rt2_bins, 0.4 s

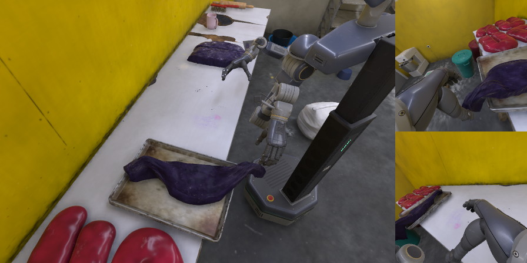R 341 307 177, -70 43 -57, 49 87 5, 96, tips 16 -20 118, 21 114 120, 4 114 121, -13 115 117, -28 112 97. L -96 485 179, 6 32 -95, 88 -47 -10, 85, tips 15 3 125, 21 -96 125, 4 -97 125, -12 -98 122, -28 -98 106. Camera -431 915 872, 59 -29 -76, -45 -90 -1

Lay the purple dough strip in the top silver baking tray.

0 128 128 128 128 128 128 0 128 128 128 128 128 128 128 128 128 128 128 128 128 128 128 126 133 116 132 123 121 55 128 125 128 128 133 128 128 132 128 128 132 128 129 134 131
